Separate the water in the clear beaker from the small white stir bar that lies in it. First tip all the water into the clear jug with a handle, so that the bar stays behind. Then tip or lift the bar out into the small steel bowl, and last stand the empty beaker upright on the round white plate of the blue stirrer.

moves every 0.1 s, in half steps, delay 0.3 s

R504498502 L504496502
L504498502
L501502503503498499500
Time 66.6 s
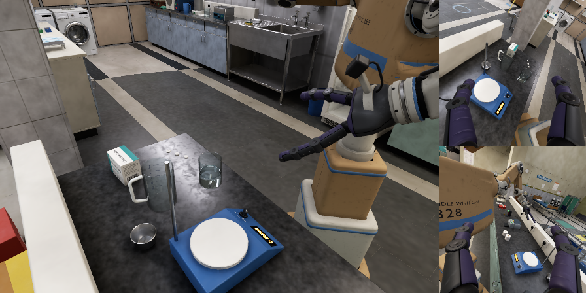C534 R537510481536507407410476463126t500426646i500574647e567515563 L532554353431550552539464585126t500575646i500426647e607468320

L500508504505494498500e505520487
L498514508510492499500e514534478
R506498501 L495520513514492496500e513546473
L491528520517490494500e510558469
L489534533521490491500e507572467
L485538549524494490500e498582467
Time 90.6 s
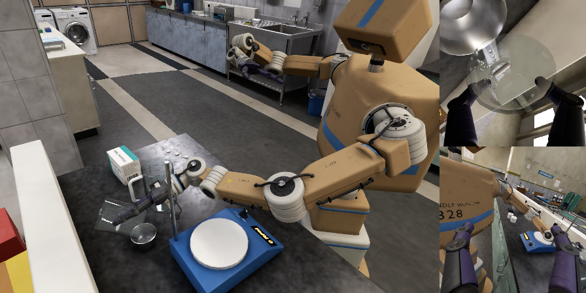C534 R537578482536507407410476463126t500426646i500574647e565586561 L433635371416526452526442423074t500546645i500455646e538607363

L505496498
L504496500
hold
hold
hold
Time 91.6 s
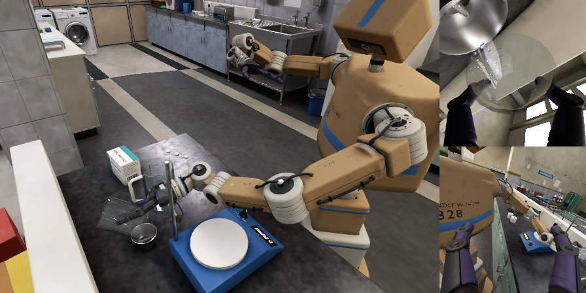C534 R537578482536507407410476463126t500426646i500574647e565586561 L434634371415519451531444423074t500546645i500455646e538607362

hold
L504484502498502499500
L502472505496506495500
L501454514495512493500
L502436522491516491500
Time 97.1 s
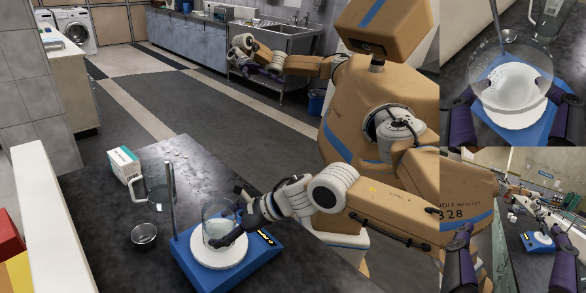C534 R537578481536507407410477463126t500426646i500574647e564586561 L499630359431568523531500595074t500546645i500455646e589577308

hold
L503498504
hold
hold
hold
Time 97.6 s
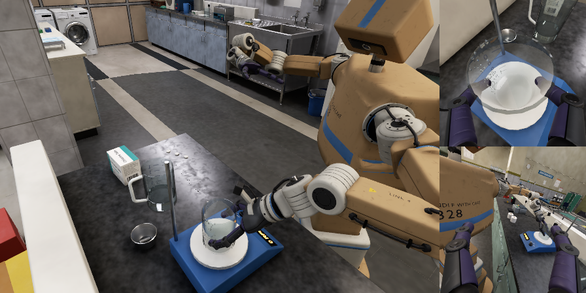C534 R537578481536507407410477463126t500426646i500574647e564586561 L499630359430568523531500595074t500546645i500455646e589577308

L502498501t500485499i500523498
Lt500501500i500500501
Lt500502500i500498500
Lt500504500i500496500
Lt500507500i500493500
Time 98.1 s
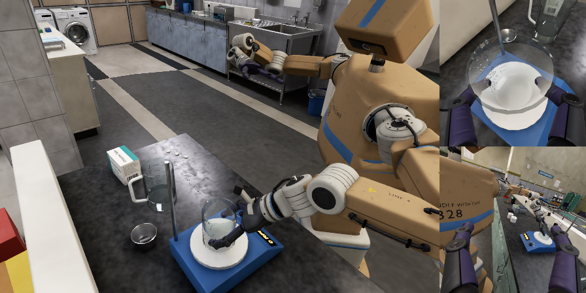C534 R537578481536507407410477463126t500426646i500574647e564586561 L498630359430568523531500595075t500546646i500455647e589577308

Li500493500
Lt500503501i500496500
Li500499500
L504494502t500503500i500497500
L507488499
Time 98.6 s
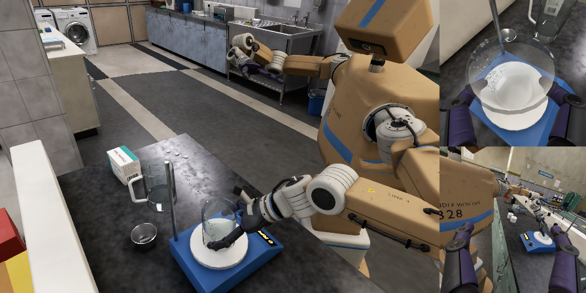C534 R537578481536507407410477463126t500426646i500574647e564586561 L498630359431568523531500595091t500554646i500447647e589577308

L513478498t500506500i500494500
L517470498t500504500
L524456497t500506500i500493500
L532440492
L541430488t500507500i500493500
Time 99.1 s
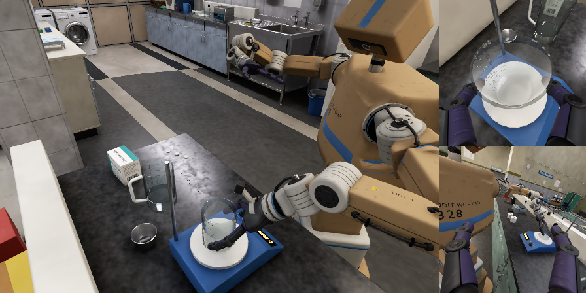C534 R537578481536507407410477463126t500426646i500574647e564586561 L500628359431568523531500595100t500559646i500442647e591576307

L546422487
L543422487t500506500i500494500e519498499
L538432489t500504500
L529448493t500506500i500494500
L521464495
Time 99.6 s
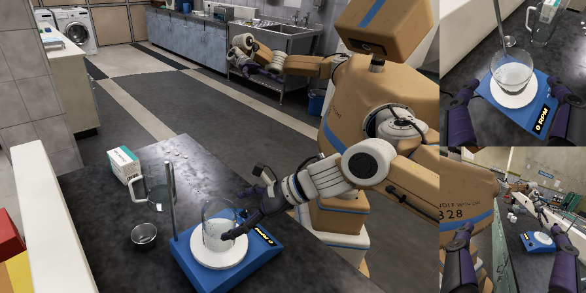C534 R537578481536507407410476463126t500426646i500574647e564586561 L509613356430568523531500595117t500567646i500434647e599572307

L512480500
L504490500
hold
hold
hold
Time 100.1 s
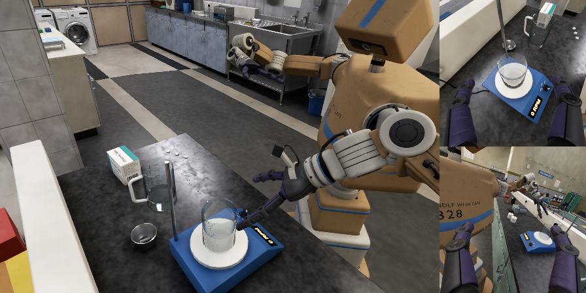C534 R537578481536507407410476463126t500426646i500574647e564586561 L515601354430568523531500595126t500575646i500426647e602572307

hold
hold
hold
hold
hold
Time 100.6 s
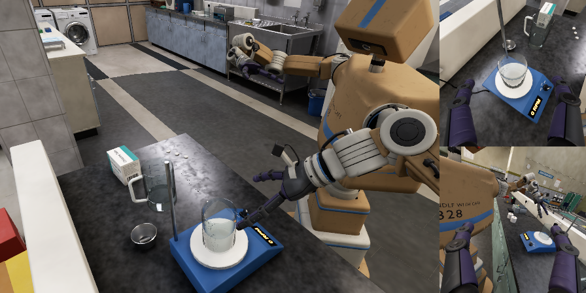C534 R537578481536507407410477463126t500426646i500574647e564586561 L515601354431568523531500595126t500575646i500426647e602572307

L504496502
hold
hold
hold
hold
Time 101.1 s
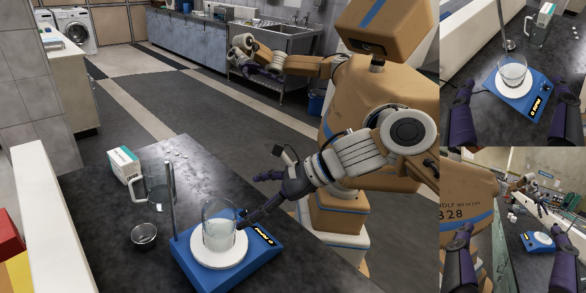C534 R537578481536507407410477463126t500426646i500574647e564586561 L515601354431568523531500595126t500575646i500426647e602572307

hold
hold
hold
hold
hold
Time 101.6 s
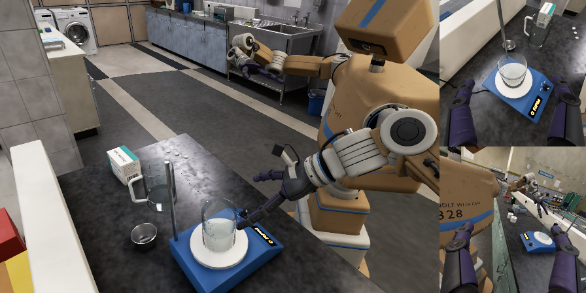C534 R537578481536507407410477463126t500426646i500574647e564586561 L515600354431568523531500595126t500575646i500426647e602572307

done
